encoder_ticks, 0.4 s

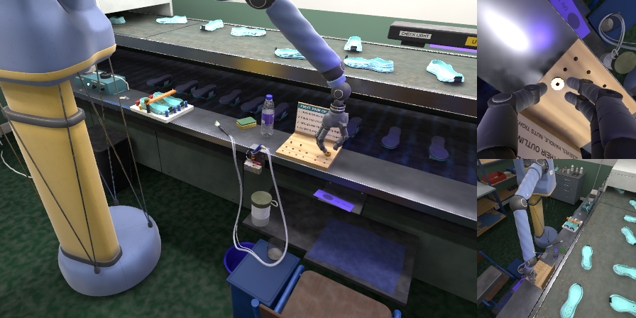R joints 65 84 -128 51 -32 32 -39, 294 -1114 818, 1 1 -100, -43 91 0, 33, tips 0 -29 177, 15 27 178, -15 27 178. Torso joints 908. Base. Camera -1011 -1080 1562, 80 24 -55, 30 -96 1
2786,3007,593,2630,1686,2408,1601,33,0,-29,177,15,27,178,-15,27,178,908,0,0,2048

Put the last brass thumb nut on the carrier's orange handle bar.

2734,2981,595,2608,1738,2427,1641,33,0,-29,177,15,28,178,-15,27,178,908,0,0,2048
